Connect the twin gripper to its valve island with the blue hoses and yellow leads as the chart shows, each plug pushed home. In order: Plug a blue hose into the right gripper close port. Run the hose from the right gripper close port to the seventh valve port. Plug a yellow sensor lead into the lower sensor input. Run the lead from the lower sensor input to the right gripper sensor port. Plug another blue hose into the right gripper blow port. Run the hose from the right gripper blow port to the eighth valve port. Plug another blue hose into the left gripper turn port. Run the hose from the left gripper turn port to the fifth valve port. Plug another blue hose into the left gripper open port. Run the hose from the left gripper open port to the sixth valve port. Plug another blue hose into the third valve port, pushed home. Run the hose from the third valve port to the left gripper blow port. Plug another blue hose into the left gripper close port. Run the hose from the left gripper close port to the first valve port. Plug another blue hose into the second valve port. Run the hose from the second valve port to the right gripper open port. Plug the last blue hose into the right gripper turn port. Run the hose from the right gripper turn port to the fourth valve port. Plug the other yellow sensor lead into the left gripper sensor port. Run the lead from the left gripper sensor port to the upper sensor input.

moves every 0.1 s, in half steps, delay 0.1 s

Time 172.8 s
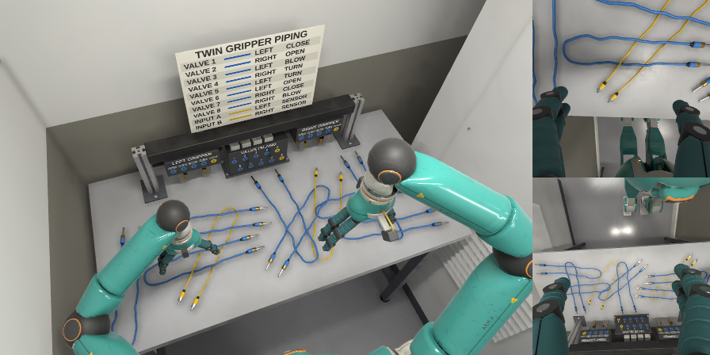C555 R551677339499600500405499468126t500425646i512574647m488574647e614652316 L453743350500600500595500531126t500575645i512426647m488426647e408717300

hold
B501499497
B505497488
B511495475
B516492462
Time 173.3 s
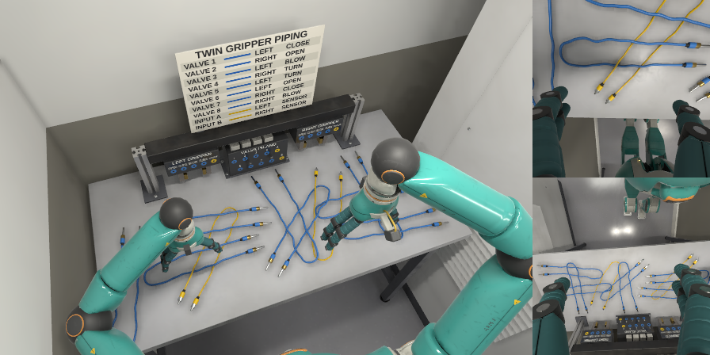C555 R553676339499600501404499470126t500425646i512574647m488574647e615652316 L455743353500600501596500529126t500575645i512426647m488426647e409717302

B521489451
B525486442
B527484434
B529482428
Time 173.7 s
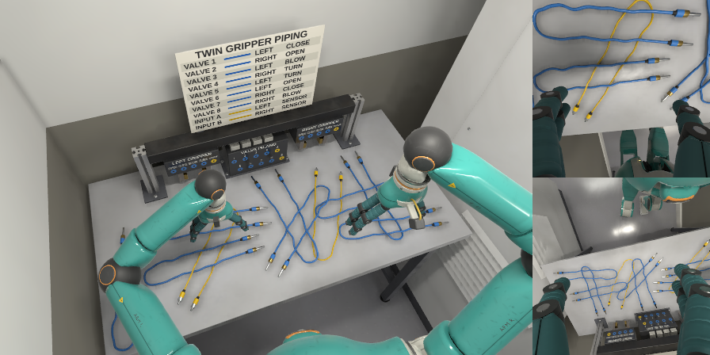C555 R569677346499600501401499486126t500425646i512574647m488574647e625652313 L475743375500600500599500514126t500575645i512426647m488426647e420717328

B531482425
B532482424
B531482424
B530482427
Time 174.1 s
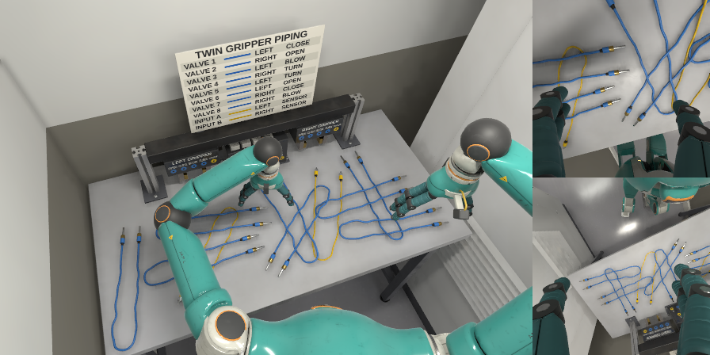C555 R598677350499600501401499511126t500425646i512574647m488574647e645652303 L513744402500600500599500488126t500575645i512426647m488426647e452717375

B528483432
B525485439
B521488448
B517491458
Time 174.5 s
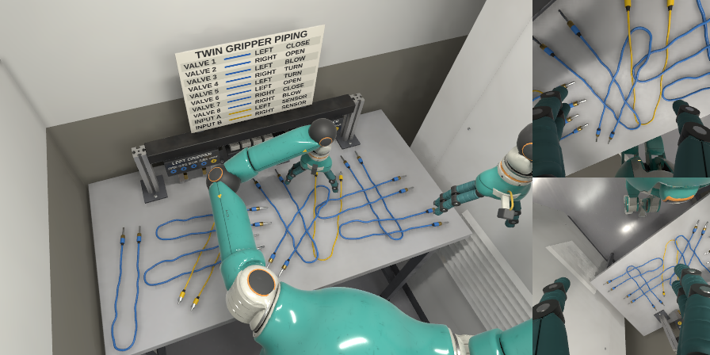C555 R618677349499600501404499528126t500425646i512574647m488574647e655652295 L543744414500600500596500472126t500575645i512426647m488426647e474717395

B513493469
B508496482
hold
hold
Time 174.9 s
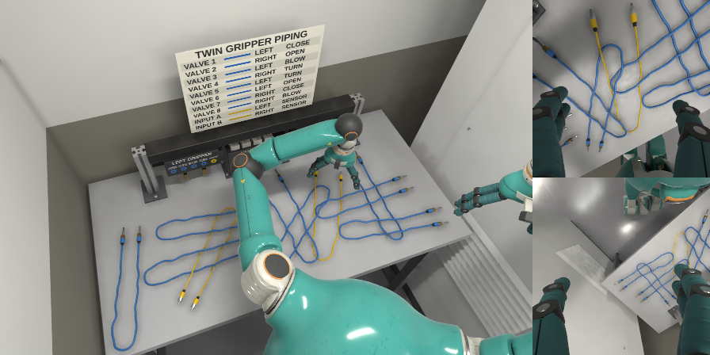C555 R627677347499600501407499536126t500425646i512574647m488574647e660652290 L558744418500600500593500464126t500575645i512426647m488426647e491717407

B500500500
hold
R501502502501498504500
R498504501501496509500
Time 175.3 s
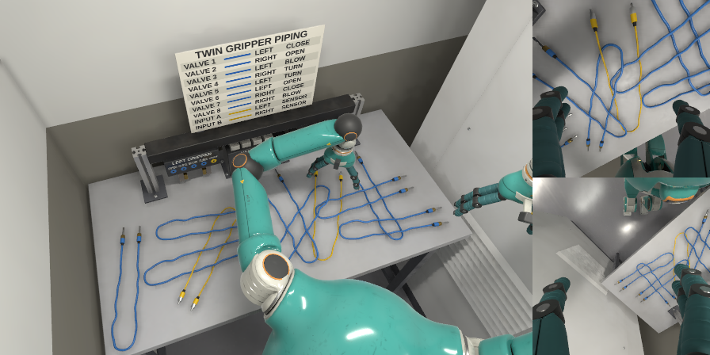C555 R626677347499600501406499535126t500425646i512574647m488574647e660652290 L557743418500600500593500464126t500575645i512426647m488426647e491717407

R494504499501494512500e509504489
R493504497502494516500
R492504499505492524500e516510481
R490506500505490528500e518512477
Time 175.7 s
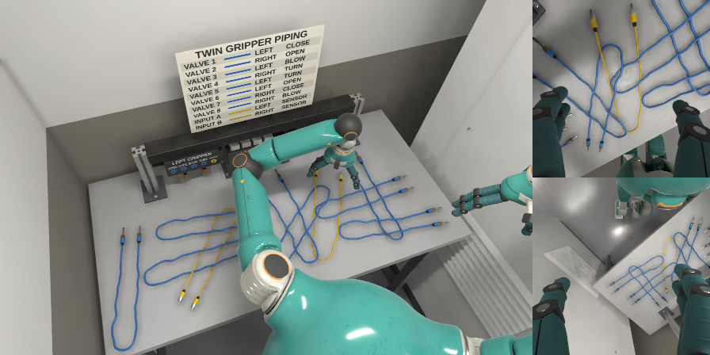C555 R624677346489599502406489531126t500425646i512574647m488574647e662653288 L557743418500600500593500464126t500575645i512426647m488426647e491717407

R487504499507488534500e521514475
R483500500509488540500e526518474
R482496503511488544500e530524474
R482488506515488548500e532528472
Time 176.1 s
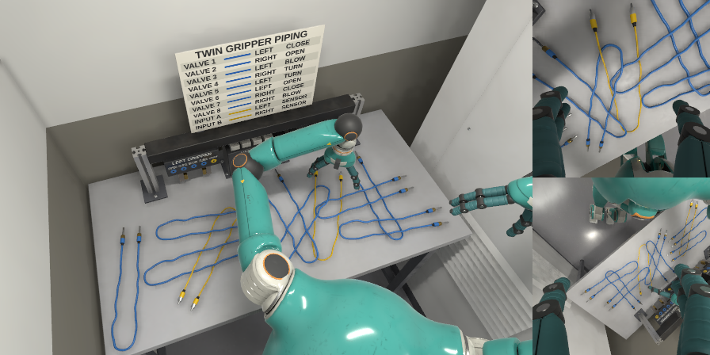C555 R620678347462592506410462521126t500425646i512574647m488574647e667657283 L557743418500600500593500464126t500575645i512426647m488426647e491717407

R481482508519490555500e535534470
R485474510523492560500e537538469
R492464516524496564500e538542471
R499454523526500567500e540548474
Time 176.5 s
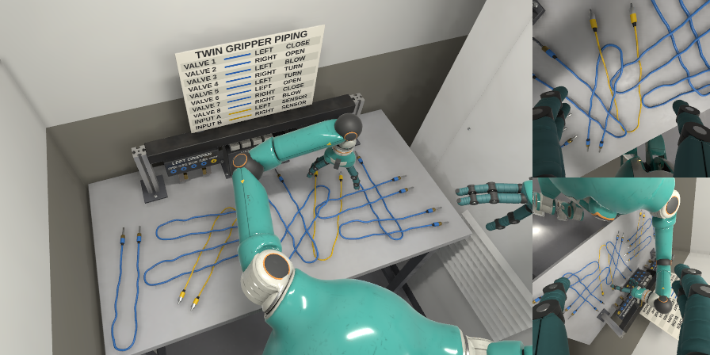C555 R616671349424563515437422504126t500425646i512574647m488574647e676666275 L557743418500600500593500464126t500575645i512426647m488426647e491717407

R511448529528506571500e541556478
R527446535528512574500e542562480
R546446544523518574500e540566484
R561452555519526575500e539572489
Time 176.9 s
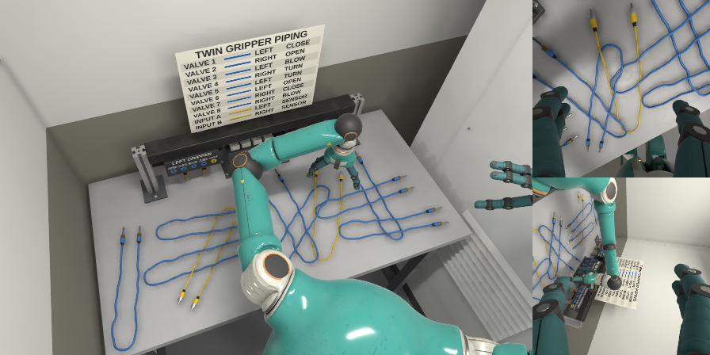C555 R621658357405510530486402489126t500425646i512574647m488574647e684678270 L557743418500600500593500464126t500575645i512426647m488426647e491717407

R577468568512532575500e539580497
R589490577503536574500e537582503
R595522589491540570500e534586510
R587556598479538564500e531590522
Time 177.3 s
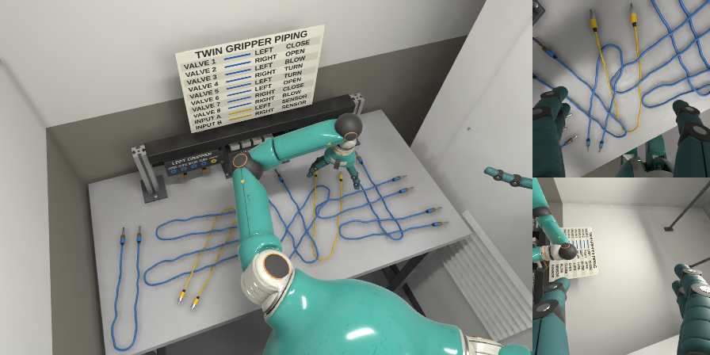C555 R637654372421465550530406483126t500425646i512574647m488574647e690691270 L557743418500600500593500464126t500575645i512426647m488426647e491718407

R568596606466534556500e525588531
R539636607450528548500e518586539
R496666598439516538500e512584545
R449692583431502527500e507580554
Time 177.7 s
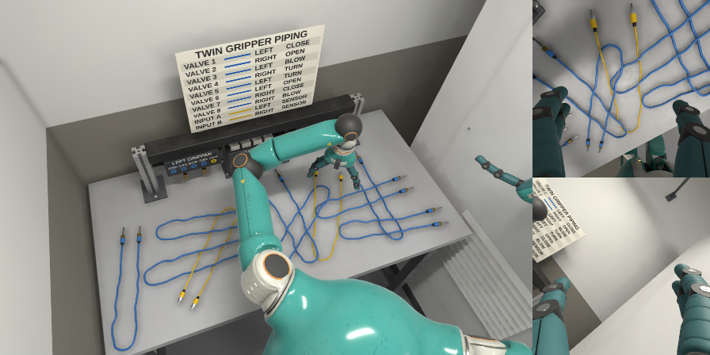C555 R649682398453462579565424502126t500425646i512574647m488574647e696714280 L557744418500600500593500464126t500575645i512426647m488426647e491718407

R413688564433492506500e501564563
R415646550447490481500e493534566
R438598544465492461500e495504562
R456568538476490449500e492484565
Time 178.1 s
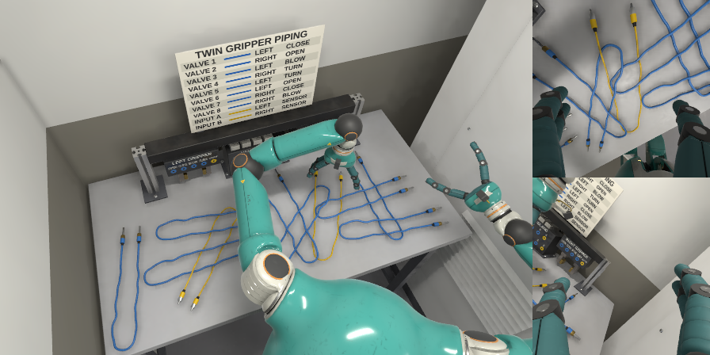C555 R632715411447499585557426534126t500425646i512574647m488574647e696723294 L557743418500600500593500464126t500575645i512426647m488426647e491717407

R459560529479486446500e491478560
R461556521481482445500e490474559
R461552511482478444500e487468558
R462550502483474446500e487466554
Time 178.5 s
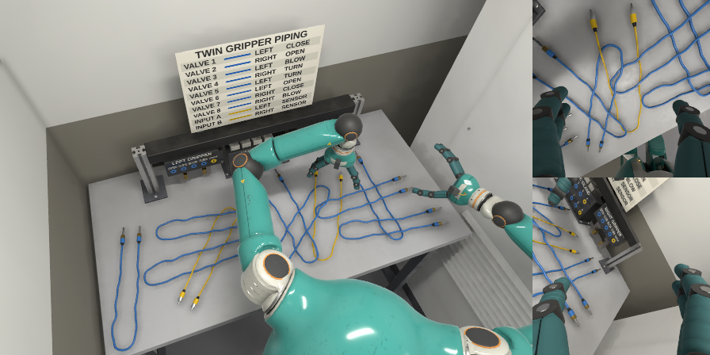C555 R624727415443529577524416549126t500425646i512574647m488574647e694720304 L557744418500600500593500464126t500575645i512426647m488426647e491717407

R469544495483472446500e482462554
R475540489482470447500e481460550
R480532482484468450500e478452548
R488528476484466450500e477452543
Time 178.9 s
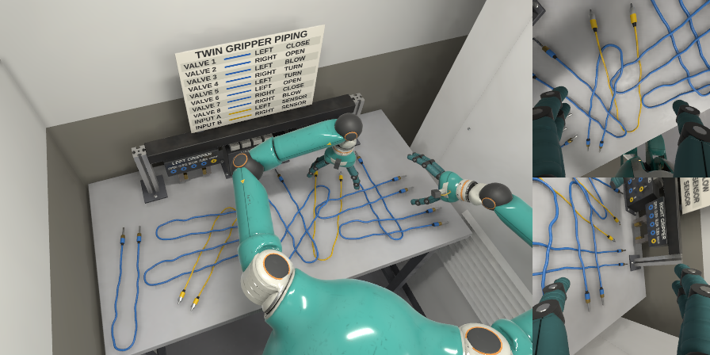C555 R616739413447563557473424559126t500425646i512574647m488574647e690709317 L557743418500600500593500464126t500575645i512426647m488426647e491717407

R501522474482468451500e478452535
R518516473482470454500e480452527
R532510472483472456500e483452517
R538506471481474459500e482452516
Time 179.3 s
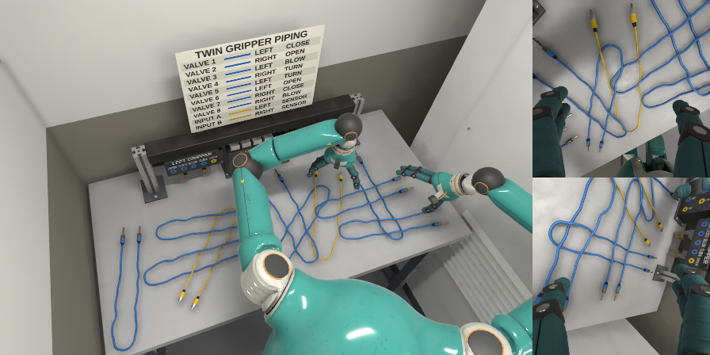C555 R619743407461583539440444558126t500425646i512574647m488574647e686701323 L557743418500600500593500464126t500575645i512426647m488426647e491717407

R538496471482476464500e481452511 Le500500500
R538490471481478467500e481454508
R538488468481478469500e483462507
R535482470481480474500e483462504
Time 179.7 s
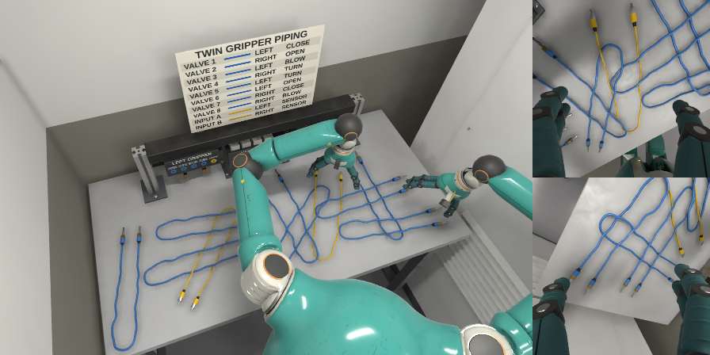C555 R628742400480595522419471551126t500425646i512574647m488574647e683692325 L557743418500600500593500464126t500575645i512426647m488426647e491718407

R535482473484484477500e486464500
R529478475484484482500e486466500
R527482476486486483500e485472503
R522482479487490485500e488476501
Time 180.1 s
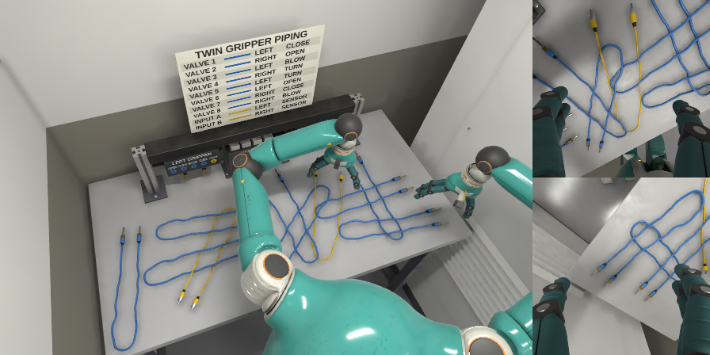C555 R635738394493599508410490542126t500425646i512574647m488574647e680684325 L557743418500600500593500464126t500575645i512426647m488426647e491717407

R519482482489492488500e490480500
R515484487491492491500e492482499
R512490489494494495500
R507490493495496496500
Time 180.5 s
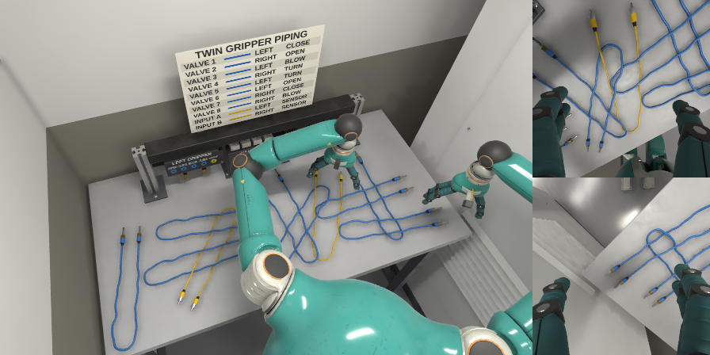C555 R639735390501600500407501536126t500425646i512574647m488574647e677679325 L557743418500600500593500464126t500575645i512426647m488426647e491717407

hold
hold
Rt500502500i500498500m500498500 Lt500497500i500503500m500503500
R503500500502502499500t500511500i500489500m500489500 Lt500489500i500511500m500511500
Rt500512500i500488500m500488500 Lt500488500i500512500m500512500
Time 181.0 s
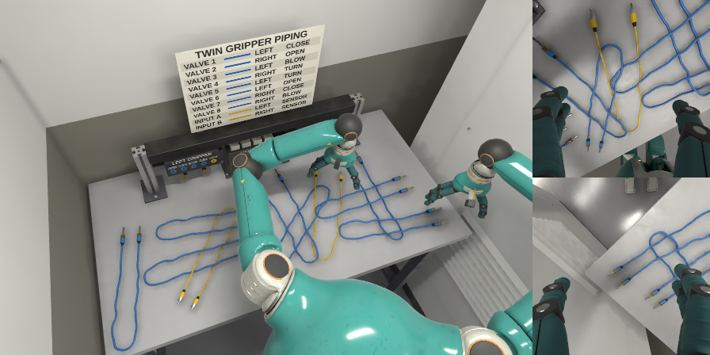C555 R640734389502600499406502535126t500426646i512573647m488573647e677679325 L557743418500600500593500464126t500574646i512427647m488427647e491718407

Rt500510499i500489499m500489499 Lt500490500i500511500m500511500
Rt500507499i500490499m500490499 Lt500493500i500511500m500511500
Rt500506500i500489500m500489500 Lt500494500i500511500m500511500
Rt500506500i500488500m500488500 Lt500494500i500511500m500511500
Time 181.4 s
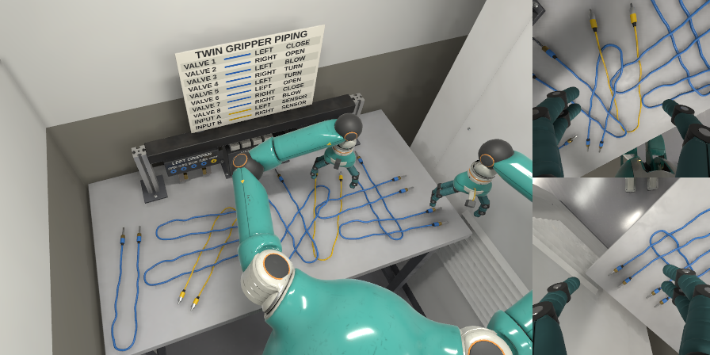C555 R640734389503600500407503536099t500440645i512556646m488556646e677679325 L557743418500600500593500464099t500560646i512444647m488444647e491718407

Rt500506500i500487500m500487500 Lt500494500i500511500m500511500
Rt500508500i500488500m500488500 L502502496497502500500t500493500i500511500m500511500
Rt500508500i500488500m500488500 L506504491495502496500t500492500i500511500m500511500
Rt500509500i500488500m500488500 L511504487494504495500t500491500i500512500m500512500e494496499
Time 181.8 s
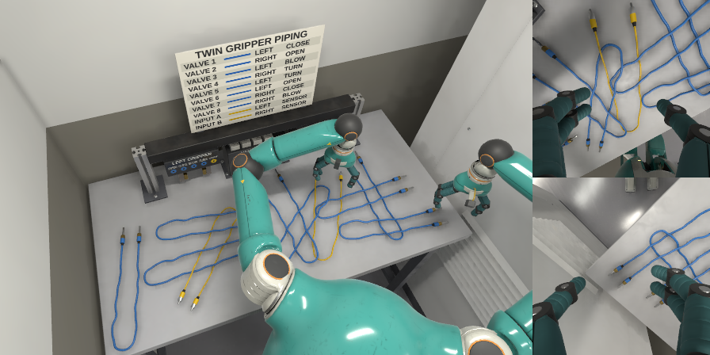C555 R640734389503600500407503536079t500447645i512543646m488543646e677679325 L557744418500600499593499464080t500553646i512455647m488455647e491718407

Rt500509500i500488500m500488500 L513506484491504491500t500491500i500512500m500512500e492492499
Rt500509500i500488500m500488500 L514506478487506489500t500491500i500512500m500512500e489496498
Rt500510500i500488500m500488500 L516508471485506489500t500491500i500513500m500513500e489498498
Rt500512500i500488500m500488500 L520506466482506486500t500489500i500506500m500506500e489496498
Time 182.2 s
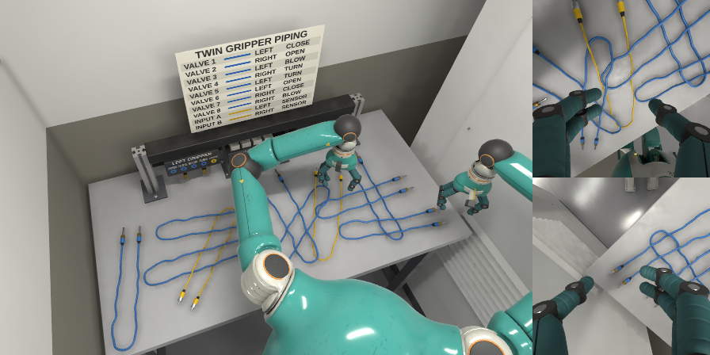C555 R640734389503600500407503536054t500458646i512529647m488529647e677679325 L560745414506600492592491461056t500542646i512469647m488469647e489717407

Rt500512500i500490500m500490500 L524504461478506483500t500488500i500506500m500506500e488496496
Rt500512500i500495500m500495500 L526502457476506480500t500487500e485496496
Rt500512500i500497500m500497500 L528500453472504478500t500497499i500504499m500504499e482496496
Rt500509500i500499500m500499500 L527496449469502478500t500490496i500509497m500509497e482498496
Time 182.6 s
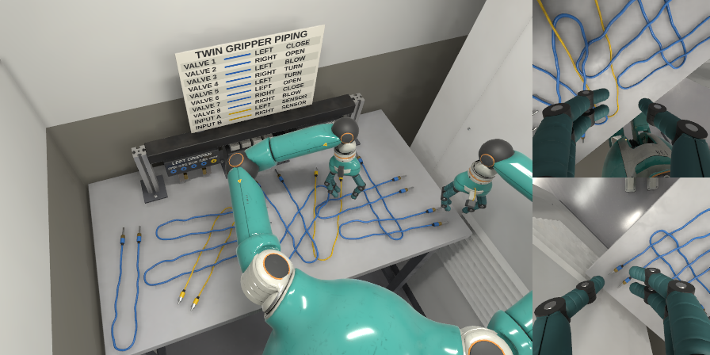C555 R640734389503600500407503536026t500474646i512517647m488517647e677679325 L566746404519595474587472460031t500527646i512478647m488478647e486716406

Rt500505498i500494498m500494498 L529486448467500474500t500497499i500502499m500502499e479496495
Rt500502500i500499500m500499500 L532482448464496474500t500490498i500505499m500505499e475496493
Rt500505499i500497499m500497499 L535474448461492473500t500486496i500508497m500508497e478494493
Rt500513496i500492497m500492497 L535464453458488471500t500501501i500496501m500496501e477492492
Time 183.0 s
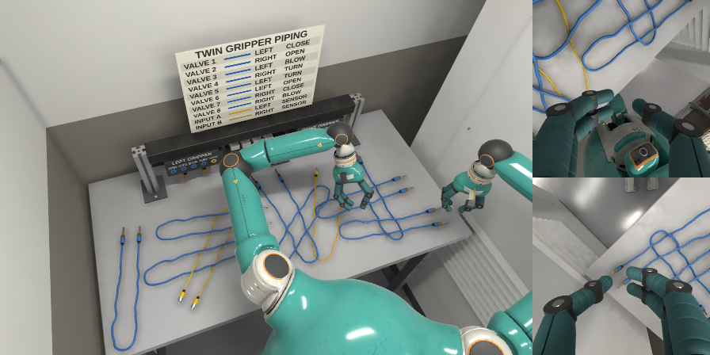C555 R640734389503600499407503536016t500481645i512514646m488514646e677679325 L572743393533583455581451469021t500521644i512483645m488483645e482715405

Rt500500501i500501500m500501500 L537460462455484471500e474496491
Rt500498502 L538452473455478471500t500508503e474494491
Ri500505502m500505502 L540450487453470472500e473494490
Ri500503501m500503501 L540446504451464476500e469494488
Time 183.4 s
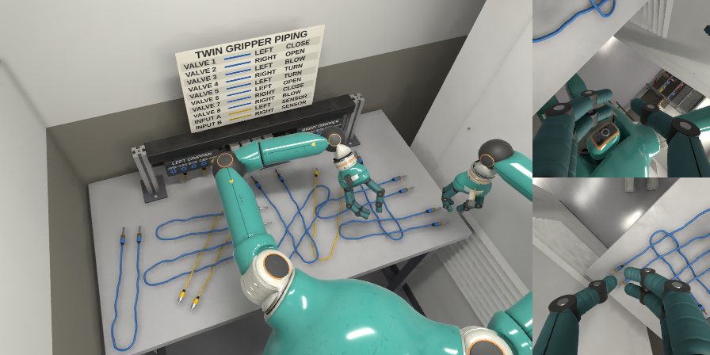C555 R640734389503600500407503536011t500485645i512513645m488513645e677679325 L581733385555556438570429498023t500521645i512480646m488480646e477713404

L536446523451458479500e475494489
L532454546449452480500e471494486
L527462566450446484500e467492484
L520476587450442489500e470492485
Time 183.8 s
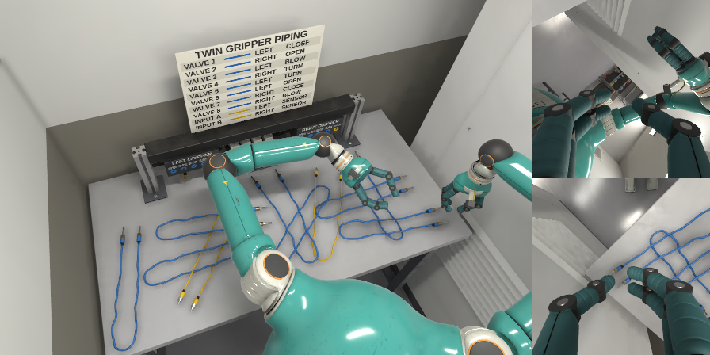C555 R640734389503600500407503536015t500483646i512515646m488515646e677679325 L590721389580522445551427545025t500522645i512479646m488479646e471712401

L510496603450436496500e468494483
L496516618448432503500e467492482
L484530619439432507500e474492484
L485528604417440507500
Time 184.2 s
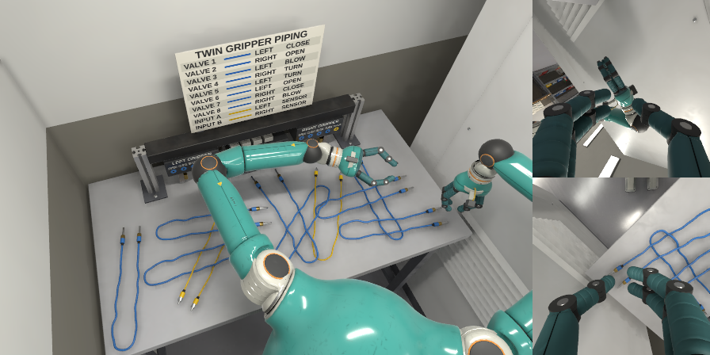C555 R640734389503600500407502536015t500483646i512515646m488515646e677679325 L592720412598505483517451585025t500522645i512479646m488479646e465710398

L498508573400454500500
R500500500 L510492545393466490500
L515488531392474486500
L515492524391476484500
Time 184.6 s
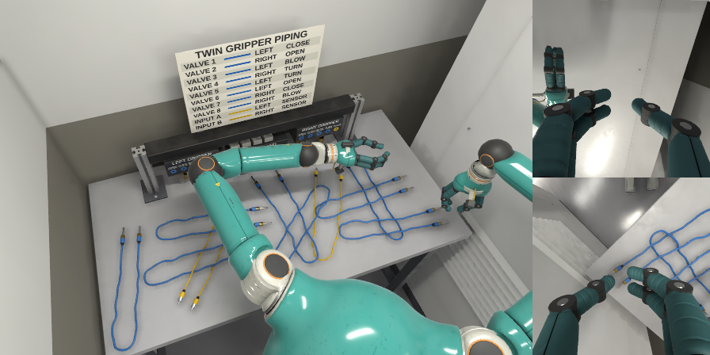C555 R640734389503600500407503536015t500483646i512515646m488515646e677679325 L591722431598507516482529594025t500522645i512479646m488479646e465710398

L512496521392476483500
L513504515392478483500e513514508
L513506511394478485500e516506508
L509510506395478486500e512506506
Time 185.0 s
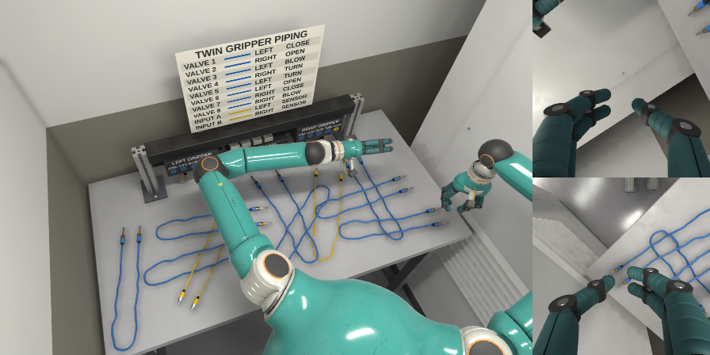C555 R640734389503600500407503536015t500483646i512515646m488515646e677679325 L594722435596512524477584548025t500522645i512479646m488479646e467712399

L504526502395474494500e512504506
L487540506418470512500e504494502
L464554508453476534500e499484498
L444558508482484547500e494474495
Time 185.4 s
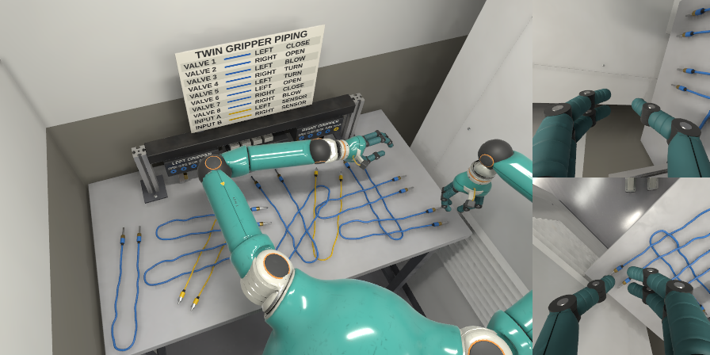C555 R640734389503600500407503536015t500483646i512515646m488515646e677679325 L593730436589534530475592471025t500522645i512479646m488479646e469711400

L435558502493490552500e490474493
L432550494493494552500e490476493
L426544486491498550500
L424540480490502549500
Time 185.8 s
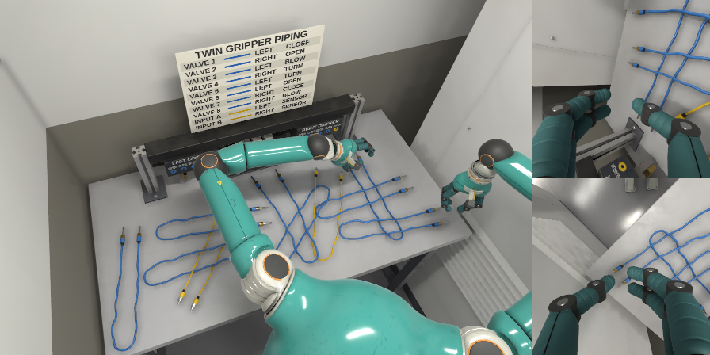C555 R640734389503600500407502536015t500483646i512515646m488515646e677679325 L580741437571562532449578463025t500522645i512479646m488479646e467707398

L424532476488502545500
L426526472487504544500
L429520469487506541500
L431512468488508538500
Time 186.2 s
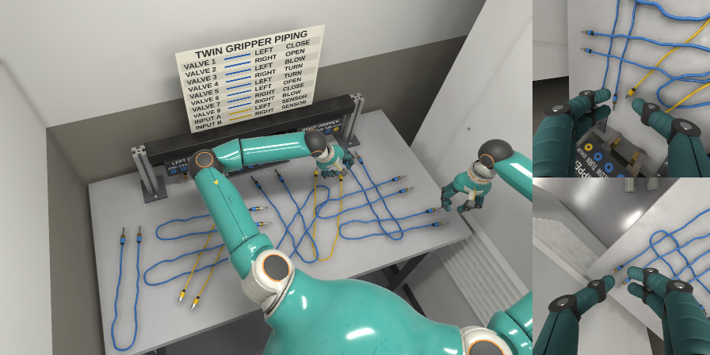C555 R640734389503600500407503536015t500483646i512515646m488515646e677679325 L563749431547585524426553458025t500522645i512479646m488479646e464702396

L434508466487508536500
L437504466487508534500
L442500470486508529500
L448498471487508526500
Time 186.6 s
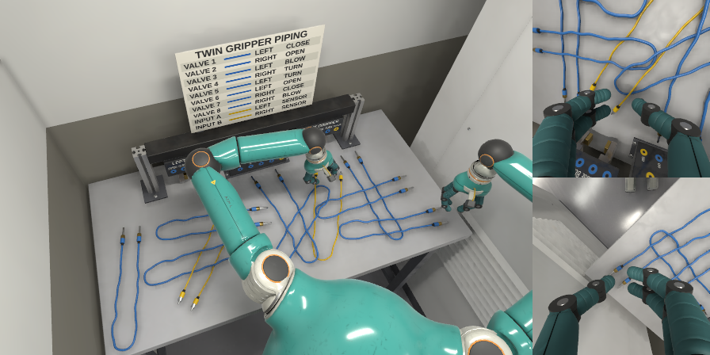C555 R640734389503600500407503536015t500483646i512515646m488515646e677679325 L548751423524596514413527460025t500522645i512479646m488479646e463699395

L454496474489508523500
L459494477489506520500
L463494479490506517500
L470496482493506515500
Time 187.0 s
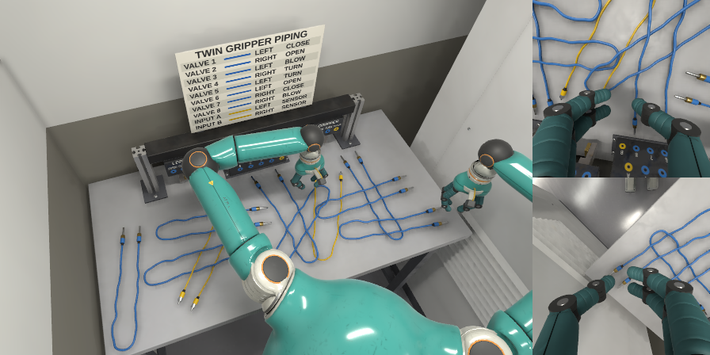C555 R640734389503600500407503536015t500483646i512515646m488515646e677679325 L536750417506600504407507464025t500522645i512479646m488479646e461697393

L477496485494504512500
L483496490494502509500
L489496495496502505500
L495498496
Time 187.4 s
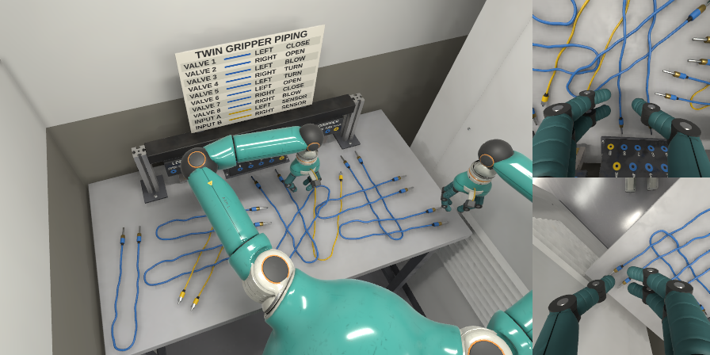C555 R640734389503600500407503536015t500483646i512515646m488515646e677679325 L531749414499600500406499466025t500522645i512479646m488479646e461696393

hold
L500500500
hold
hold
L494512516
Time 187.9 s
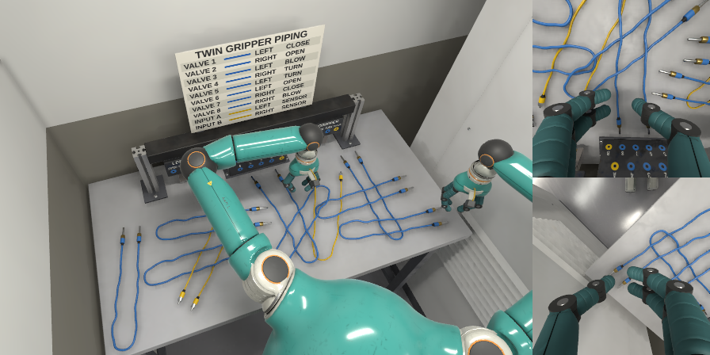C555 R640734389503600500407503536015t500483646i512515646m488515646e677679325 L531749413498600499406498467025t500522645i512479646m488479646e461696393

L488524535501498502500
L481538553501496502500
L475548569500494500500
L471554580500494500500
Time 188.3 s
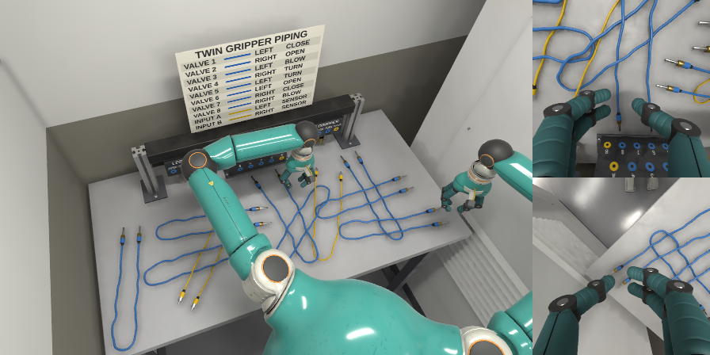C555 R640734389503600500407503536015t500483646i512515646m488515646e677679325 L528755422497600499406497465025t500522645i512479646m488479646e461699393

L470556582500494500500
L472556574501494502500
L477550561
L486542542
